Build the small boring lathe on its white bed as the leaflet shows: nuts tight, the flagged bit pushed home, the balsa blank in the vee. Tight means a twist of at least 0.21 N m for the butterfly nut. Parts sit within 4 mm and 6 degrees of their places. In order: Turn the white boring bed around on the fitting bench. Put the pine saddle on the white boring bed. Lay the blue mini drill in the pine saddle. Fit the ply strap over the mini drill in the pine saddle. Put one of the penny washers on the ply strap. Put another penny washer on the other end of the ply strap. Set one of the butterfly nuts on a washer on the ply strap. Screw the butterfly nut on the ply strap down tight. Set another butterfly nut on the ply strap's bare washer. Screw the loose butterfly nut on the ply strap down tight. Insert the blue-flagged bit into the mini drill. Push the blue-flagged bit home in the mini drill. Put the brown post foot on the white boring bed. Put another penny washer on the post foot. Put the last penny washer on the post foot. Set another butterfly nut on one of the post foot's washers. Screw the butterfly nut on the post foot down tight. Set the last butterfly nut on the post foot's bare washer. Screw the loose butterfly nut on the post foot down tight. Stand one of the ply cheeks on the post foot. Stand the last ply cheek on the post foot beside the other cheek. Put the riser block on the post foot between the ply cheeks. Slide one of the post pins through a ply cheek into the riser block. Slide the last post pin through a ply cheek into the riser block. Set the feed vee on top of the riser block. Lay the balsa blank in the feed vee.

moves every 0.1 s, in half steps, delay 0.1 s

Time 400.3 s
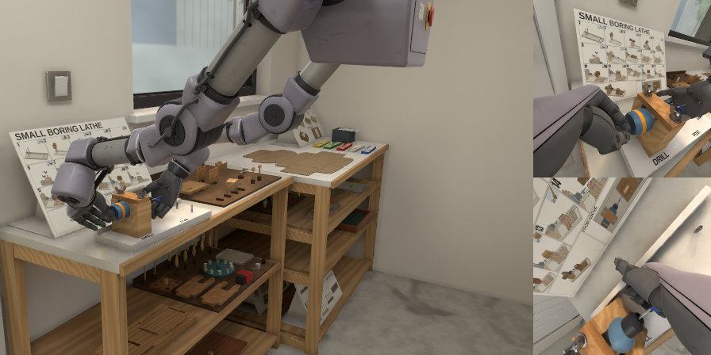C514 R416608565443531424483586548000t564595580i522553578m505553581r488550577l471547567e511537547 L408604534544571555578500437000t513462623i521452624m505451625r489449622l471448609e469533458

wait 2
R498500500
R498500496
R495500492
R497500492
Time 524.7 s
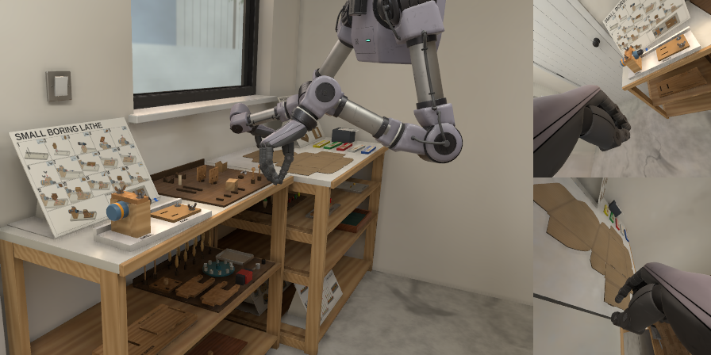C514 R508605754532594490570483569007t515531624i522562626m505544575r489540566l473538560e544539703 L511573524505599484600496503000t514459624i521449625m505450625r489449622l471448609e607551541

hold
hold
hold
hold
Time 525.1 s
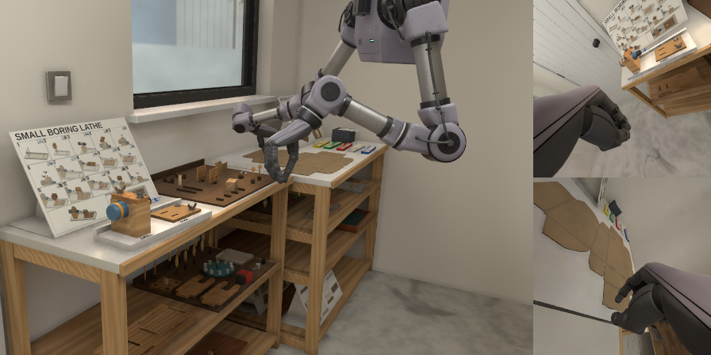C514 R509605754532594490570483569007t515531624i522562626m505544575r489540566l473538560e545539705 L512572525504599484600496503000t514459624i521449625m505450625r489449622l471448609e609551543

hold
R494502496498484500500
R490502493494468500500
R483504487490450501500
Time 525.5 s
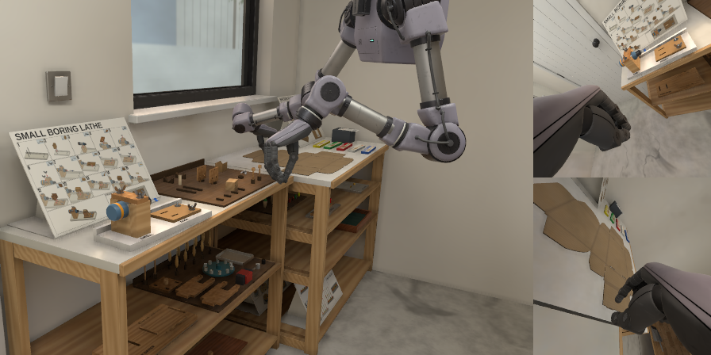C514 R509605754532594491567484572007t515531624i522562626m505544575r489540566l473538560e546540704 L512573525504599484600496503000t514459624i521449625m505450625r489449622l471448609e609551543

R479506485488438503500
R477506483488430503500
R477506485488428503500
R477506485486428503500
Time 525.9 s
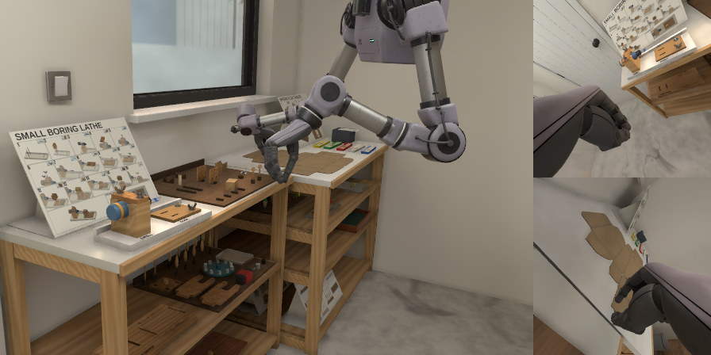C514 R505606752534594498532491594007t515531624i522562626m505544575r489540566l473538560e556544703 L512572525504599484600496503000t514459624i521449625m505450625r489449622l471448609e609551543

R477506485486430503500
R477506485486430503500
R477504485486428505500 Lt501497499
R477504485486428505500
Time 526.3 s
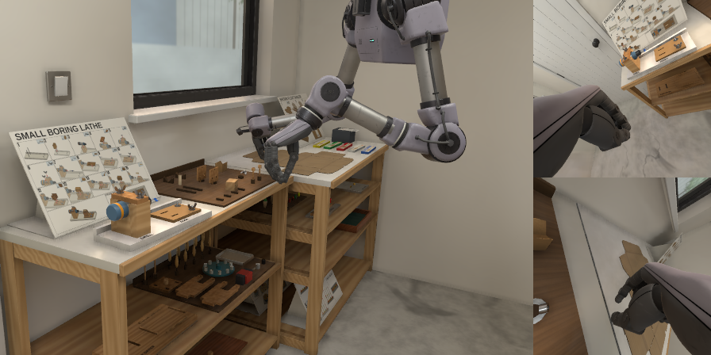C514 R500608749532595506481500598007t515531624i522562626m505544575r489540566l473538560e568546704 L512572525504599484600496503000t514459624i521449625m505450625r489449622l471448609e609551543

R477506485486428505500
R477506485486430503500
R477504487486428503500
R477504487486428505500
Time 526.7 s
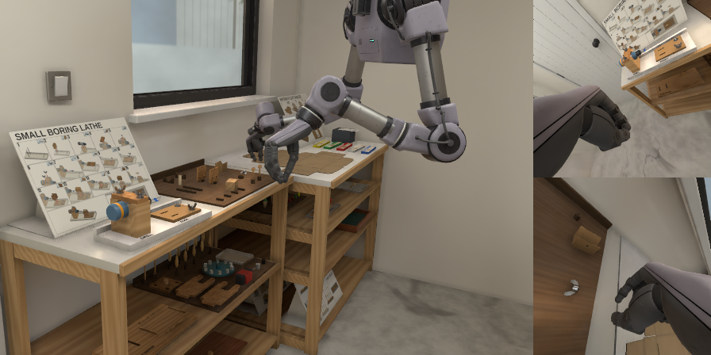C514 R495609746526596512434508575007t515531624i522562626m505544575r489540566l473538560e578544709 L512572525504599484600496503000t514459623i521449625m505450625r489449622l471448609e609551543

R479504487486428505500
R479504487486430503500
R477504487484430503500
R475504488484428503500
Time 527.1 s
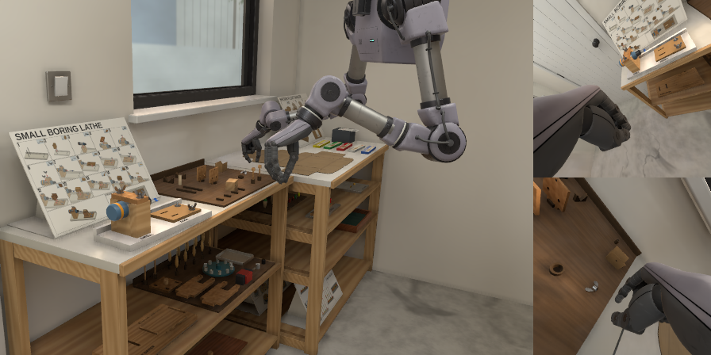C514 R490610743517597515406512531007t515531624i522562626m505544575r489540566l473538560e583539717 L512573525504599484600496503000t514459623i521449625m505450625r489449622l471448609e609551543

R477504489484428503500
R477504489484428503500
R475504490486430503500
R477504489486436503500
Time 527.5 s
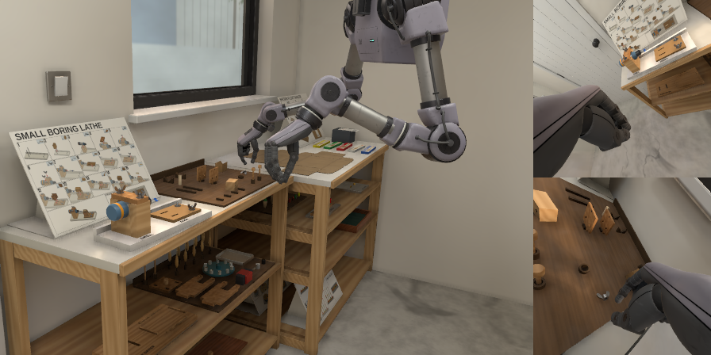C514 R485611740509599511403511479007t515531624i522562626m505544575r489540566l473538560e578533724 L512573525504599484600496503000t514459623i521449625m505450625r489449622l471448609e609551543

R479502491488444501500
R486498495490458501500
R490500495492468501500
R494500496496484500500
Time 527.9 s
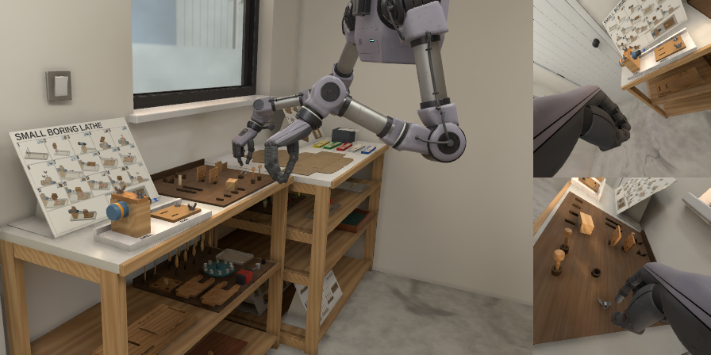C514 R481612738504600507419507442007t515531624i522562626m505544575r489540566l473538560e567531726 L512572525504599484600496503000t514459623i521449625m505450625r489449622l471448609e609551543

R496500498498494500500
hold
R500500500
hold
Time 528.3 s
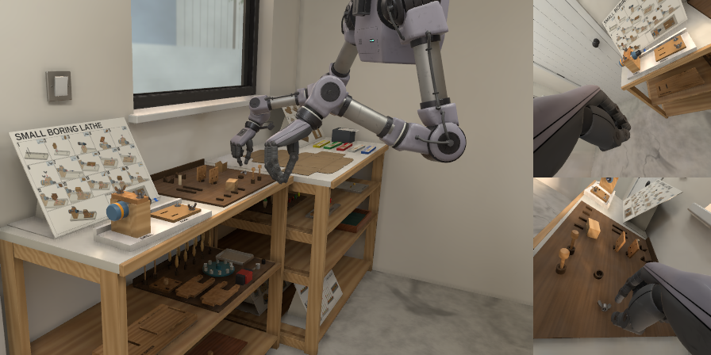C514 R480612738503600505424505435007t515531624i522562626m505544575r489540566l473538560e564531725 L512573525504599484600496503000t514459623i521449625m505450625r489449622l471448609e609551543

hold
R507516492502504498500
R513534483504506498500
R513540483
R506534494502502500500 Li500502499
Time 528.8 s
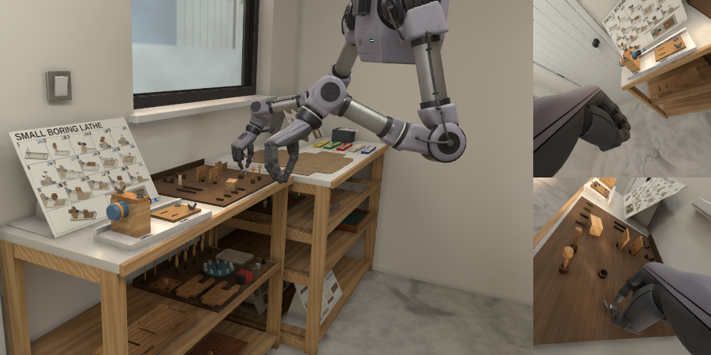C514 R482616735504600506422507437007t515531624i522562626m505544575r489540566l473538560e565533723 L512573525504599484600496503000t514459623i521449625m505450625r489449622l471448609e609551543

R500520500
hold
hold
Rt500502500i500498500
Rt500505500i500495500
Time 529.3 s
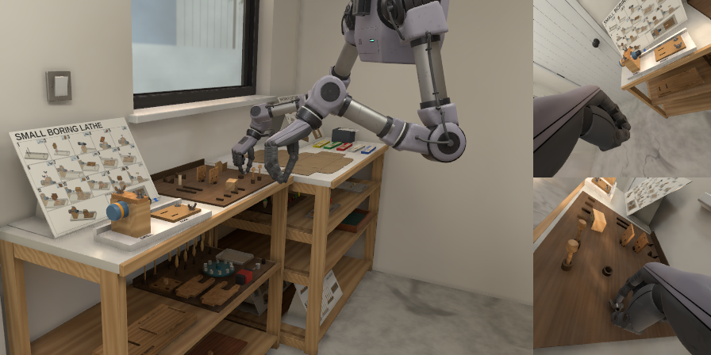C514 R482620735504600507422507438006t515531624i522561626m505544575r489540566l473538560e564535721 L512573525504599484600496503000t514459623i521449625m505450625r489449622l471448609e609551543

Rt500505500i500494500
Rt500505500i500494500
Rt500505500i500494500
Rt500503500
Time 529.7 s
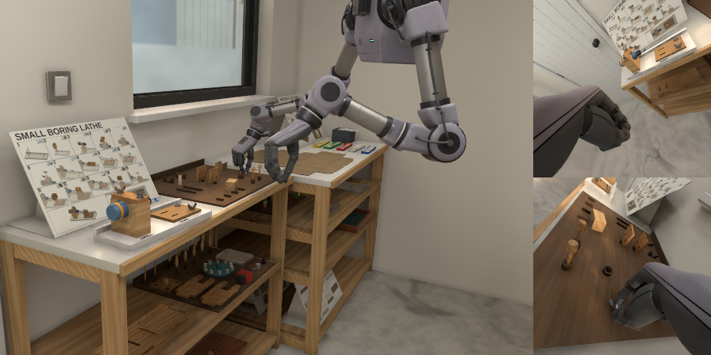C514 R482620735504600507422507438000t515536625i521556626m505544575r489540566l473538560e564535721 L512573525504599484600496503000t514459623i521449625m505450625r489449622l471448609e609551543

Rt500504498i499495497m500500499r500500499l500500499
Rt501508497i499491496m500500497r500500497l500500498
Rt502512495i499488494l500500497
Ri499490496m500500497r500500497
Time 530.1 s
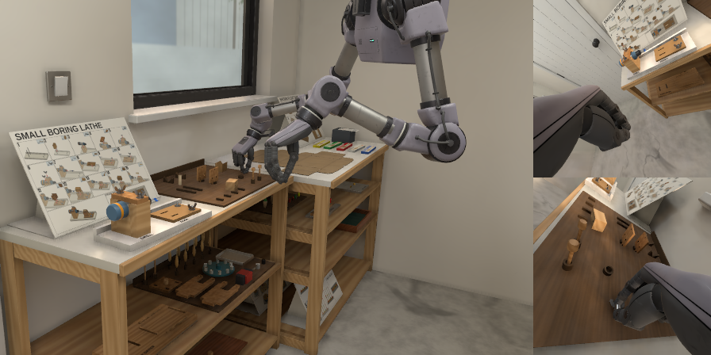C514 R482620735504600507422508438000t514537624i521553625m505544573r489540564l473538558e564535721 L512573525504599484600496503000t514459623i521449625m505450625r489449622l471448609e609551543

Ri499490496m500500497r500500497l500500498
Rt503510497m500500497r500500497l500500498
Rm500500497r500500497l500500498
R500498500
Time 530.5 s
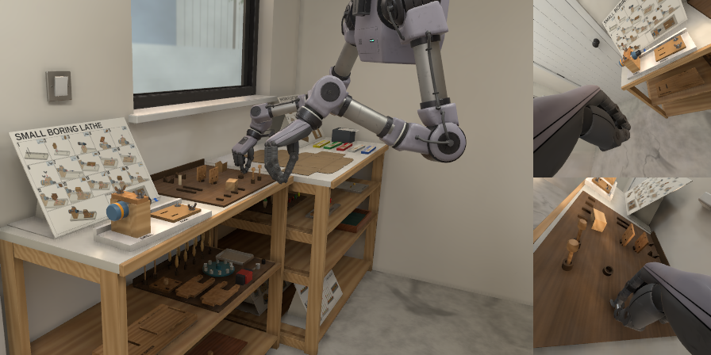C514 R482620735504600507422508438000t514538623i521553625m505544569r489540561l473538556e564535720 L512572525504599484600496503000t514459623i521449625m505450625r489449622l471448609e609551543

R500494500m500500497r500501497l500501498
R500490500
R500482502t504510497m500500497r500501498l500501498
R500478502498502498500
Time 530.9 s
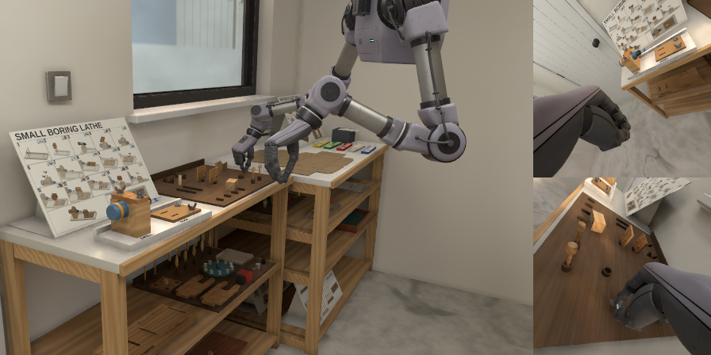C514 R482618735504600507422508438000t514538624i521553625m505544566r488541558l473539553e565535721 L512572525504599484600496503000t514459623i521449625m505450625r489449622l471448609e609551543

R500484504490512495500m500501498r500501499l500501498
R496492504479522491500
R496496506471532486500
R499496508469536484500m500501499r500501499l500501499
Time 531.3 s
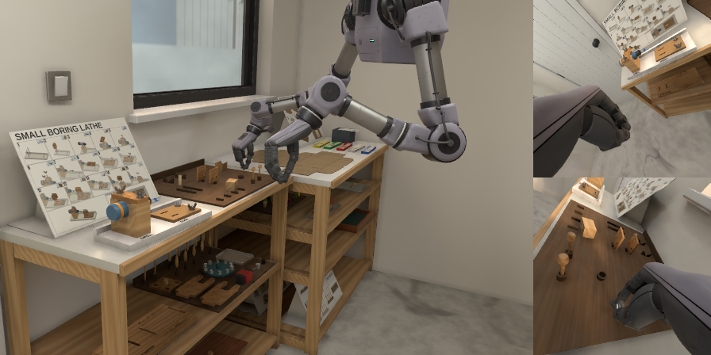C514 R482615735509600496416506446000t514538624i521553625m505545564r488542557l472540551e565533723 L512573525504599484600496503000t514459623i521449625m505450625r489449622l471448609e609551543

R499498508471536486500
R498502506475530488500
R498512504481520491500
R498518502490512495500
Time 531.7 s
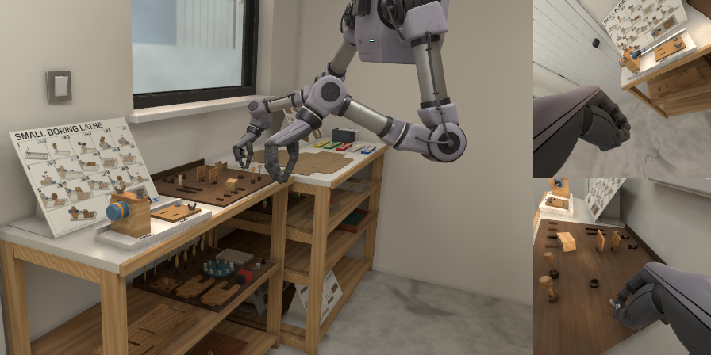C514 R482615736515595474406506466000t514538624i521553625m505545563r488543556l472541551e559531724 L512573525504599484600496503000t514459623i521449625m505450625r489449622l471448609e609551543

R500514500
hold
hold
hold
R500500500500502500500
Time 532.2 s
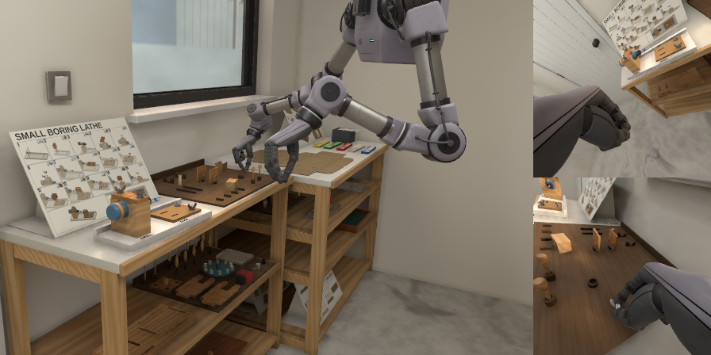C514 R482618736516594470405506470000t514538624i521553625m505545563r488543556l472541551e555531722 L512573525504599484600496503000t514459623i521449625m505450625r489449622l471448609e609551543

R500504500500510496500
R498508500500516494500
R498508498500514496500
R498508500500506498500
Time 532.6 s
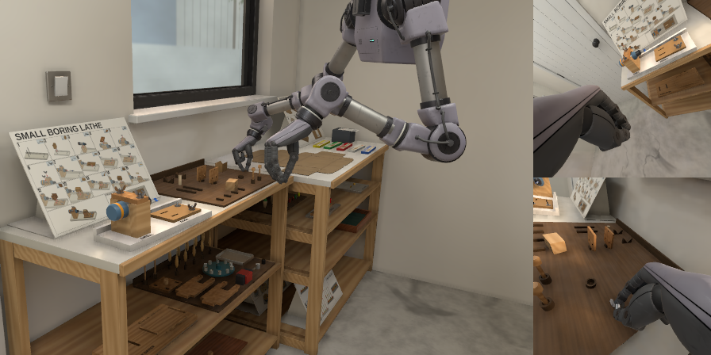C514 R481619736516594469403509477000t514538624i521553625m505545563r488543556l472541551e556532722 L512573525504599484600496503000t514459623i521449625m505450625r489449622l471448609e609551543

R500510500
R500508500
R500504500
R500502500500502500500
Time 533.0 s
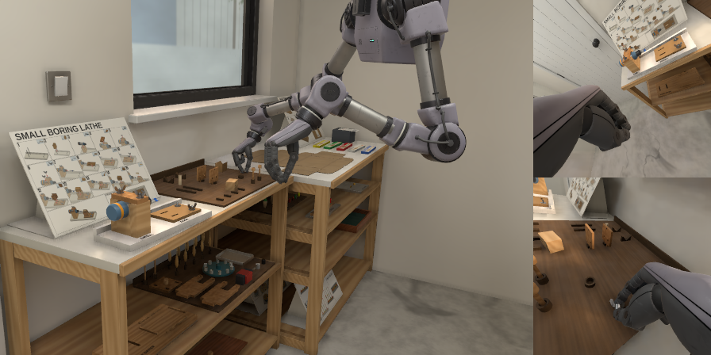C514 R482620736516593468403509478000t514538624i521553625m505545563r488543556l472541551e555532721 L512572525504599484600496503000t514459623i521449625m505450625r489449622l471448609e609551543

hold
hold
Rt503508498i500492497
Rt501503499i500497499
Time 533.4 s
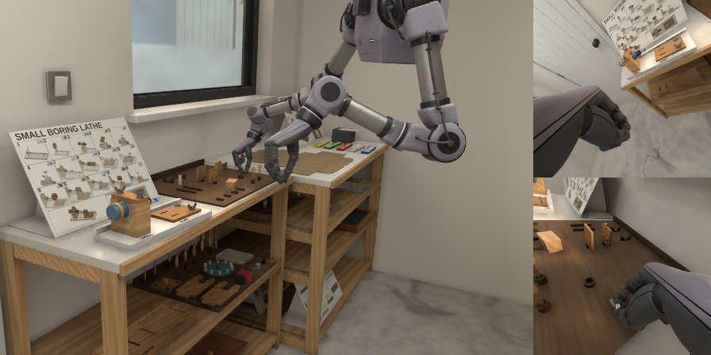C514 R481620736516593468403509479000t515538624i521553625m505545563r488543556l472541551e555533721 L512573525504599484600496503000t514459623i521449625m505450625r489449622l471448609e609551543

Rt500499500i500501500
hold
Rt500499500i500501500
Rt500499500i500501500
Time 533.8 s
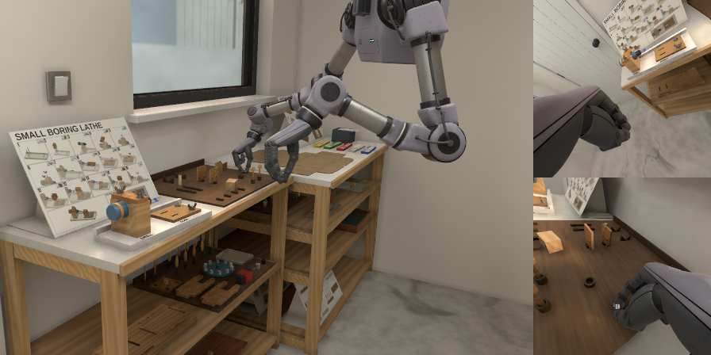C514 R481620736516593468403509479000t514536624i521554625m505545563r488543556l472541551e555533721 L512573525504599484600496503000t514459623i521449625m505450625r489449622l471448609e609551543

Rt500497500i500503500
Rt500493500i501509500m500499503r500499503l500499502
Rt501492500i501510500m500498507r500499505l501498505
Ri501510500m500498507r500499505l501498506
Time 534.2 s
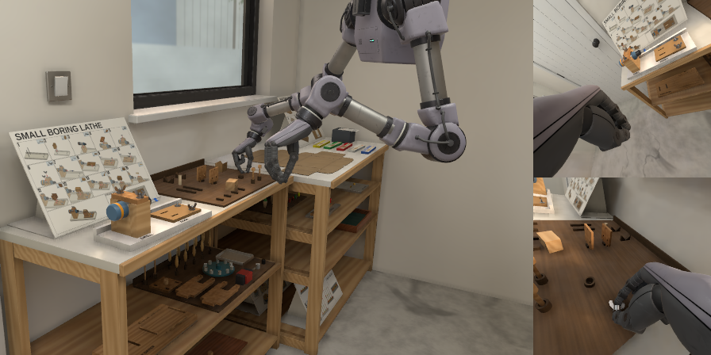C514 R481620736516593468403509479005t514532624i521559625m505545564r488542557l472540552e555533721 L512573525504599484600496503000t514459623i521449625m505450625r489449622l471448609e609551543

Rt501499500i501507500m500499507r500499506l500498506
Rt500502500m500500505r500499505
R500498500i500503501r500499504
R500484500l500500501
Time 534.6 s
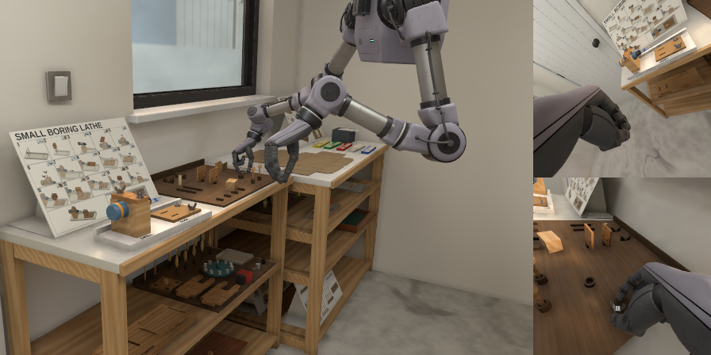C514 R481620736516593468403509479010t515529624i522566625m505543573r489541564l473537558e555533721 L512573525504599484600496503000t514459623i521449625m505450625r489449622l471448609e609551543

R500470500i500499501m500500501l500500501
R500460502i500496500
R500460500i500496500
R500474500i500497500
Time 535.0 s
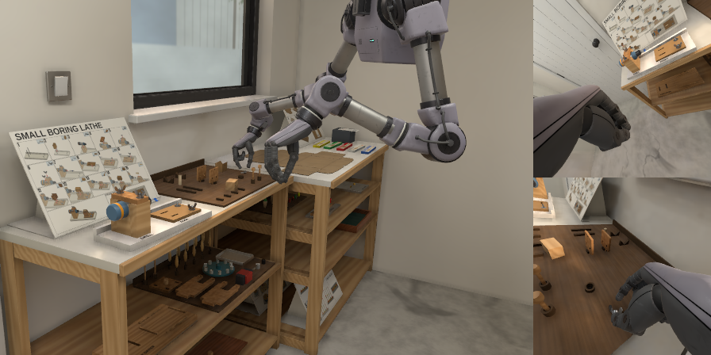C514 R481614736516594469403509479009t515530624i522565626m505543574r489540565l473537559e560531724 L512573525504599484600496503000t514459623i521449625m505450625r489449622l471448609e609551543

hold
hold
R500500500
R504500502i500498500
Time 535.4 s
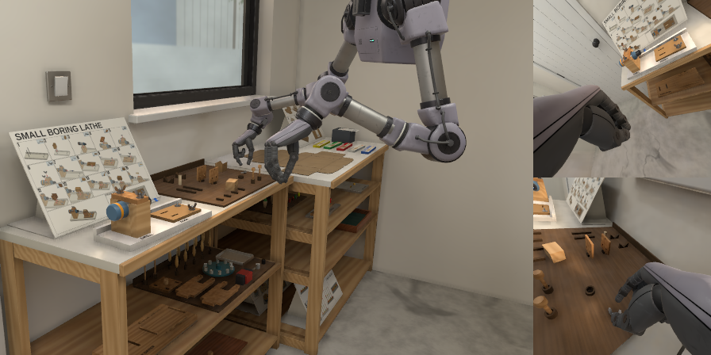C514 R481612736516593468403509479008t515530624i522563626m505543574r489540565l473537559e562530726 L512572525504599484600496503000t514459623i521449625m505450625r489449622l471448609e609551543

R523498511508510495500
R546498523517522491500t500504499i499495498m500500499
R572498533527534488500t500500501i500498500m500501500
R589496538533542486500t500500501i500501500
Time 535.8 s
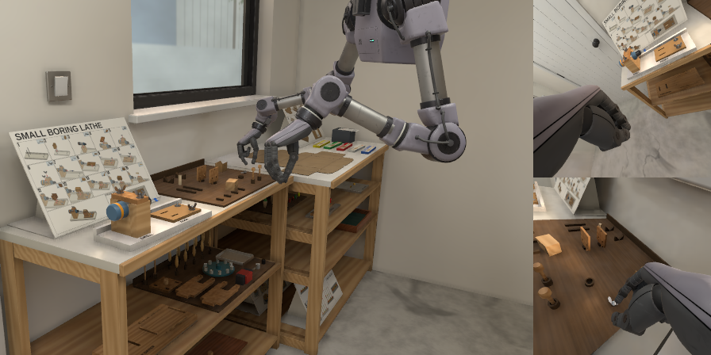C514 R486611739517595473402514487006t515531624i522560625m505543574r489540566l473537559e570529729 L512572525504599484600496503000t514459623i521449625m505450625r489449622l471448609e609551543

R597494542537546486500t500502500i500497500m500500499
R597494544537548486500t500502500i500500501m500499500
R597494544537548486500t500504499i500498499
R597494546539548483500t500501500i500501500m500500501
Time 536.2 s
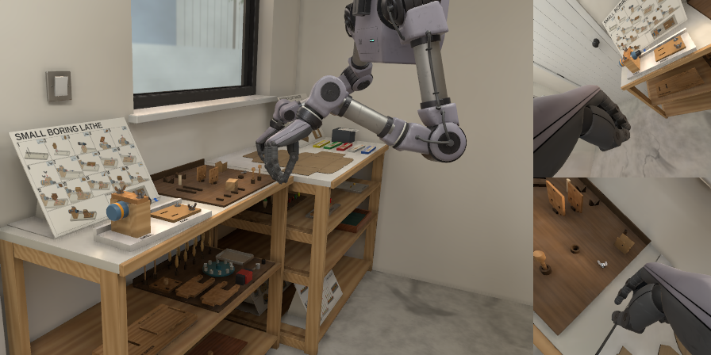C514 R508610749522597494407523528003t515533624i521559626m505543574r489540566l473537559e590520735 L512573525504599484600496503000t514459623i521449625m505450625r489449622l471448609e609551542

R597494548539548483500i500501500
R597496550539550483500t500499500
R599498550541550483500
R597498550539550481500
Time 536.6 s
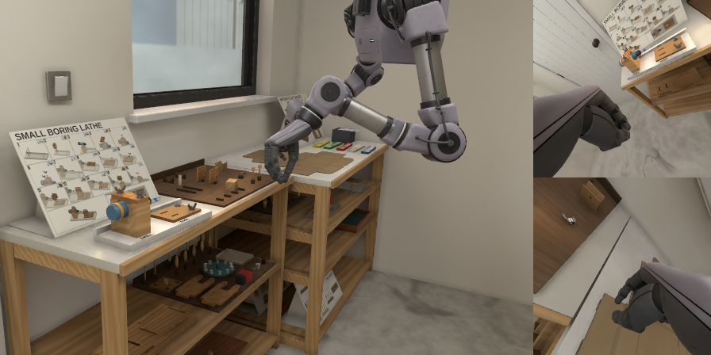C514 R529609759533594510425520563003t515534624i522560626m505543574r489540566l473537559e601515736 L512573525504599484600496503000t514459623i521449625m505450625r489449622l471448609e609551543

R602496552541550481500
R600496552539550481500
R597498548539548481500
R591498546537546482500
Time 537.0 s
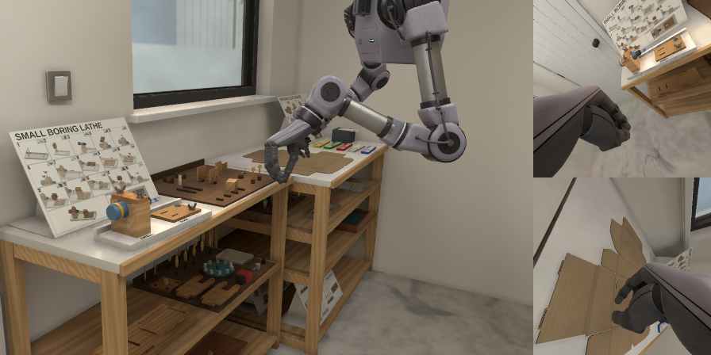C514 R550608770549585520454506589003t515533624i522560626m505543574r489540566l473537559e606519731 L512573525504599484600496503000t514459623i521449625m505450625r489449622l471448609e609551543

R577500539531538484500
R558500530523530488500
R533500516514518493500
hold
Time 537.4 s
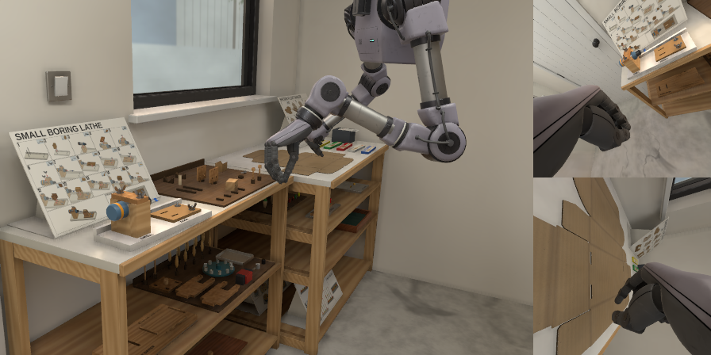C514 R564607777562576522478490597003t515533624i522560626m505543574r489540566l473537559e606524727 L512572525504599484600496503000t514459623i521449625m505450625r489449622l471448609e609551543

hold
hold
B501501503
B502502513
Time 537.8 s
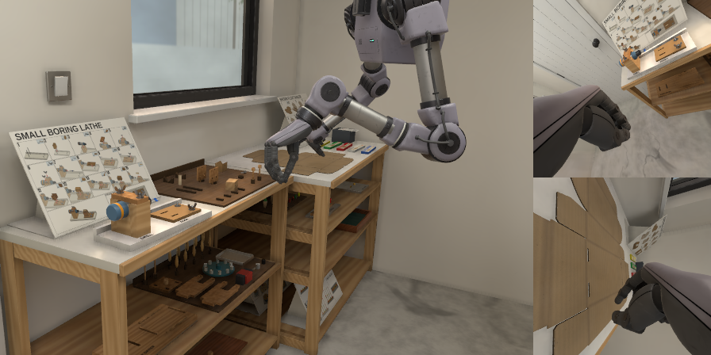C514 R565607777562575522478490597003t515533624i522560626m505543574r489540566l473537559e606525726 L512573525504599484600496503000t514459623i521449625m505450625r489449622l471448609e609551543

B504504528
B506506544
B508508557
B508510565
